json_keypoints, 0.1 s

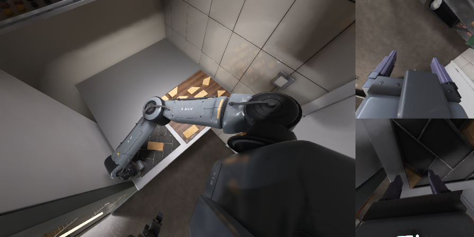R 397 53 31, 0 0 -100, -42 -91 0, 69. L 170 250 37, 0 0 -100, 0 -100 0, 94. Base. Head -64 67. Camera 185 -52 841, 17 -35 -92, -90 -43 0
{"right": {"points": [396.8, 53.4, 150.5, 415.2, 93.7, 30.5, 378.3, 13.1, 30.5]}, "left": {"points": [169.8, 249.7, 156.8, 169.8, 192.7, 36.8, 169.8, 306.7, 36.8]}, "base": [0.0, 0.0, 0.000], "head": [-1.121, 1.170]}

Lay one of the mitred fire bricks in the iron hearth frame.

{"right": {"points": [396.8, 53.3, 151.6, 415.2, 93.7, 31.6, 378.4, 13.1, 31.6]}, "left": {"points": [169.6, 249.5, 156.7, 169.6, 192.5, 36.7, 169.7, 306.5, 36.7]}, "head": [-1.120, 1.170]}
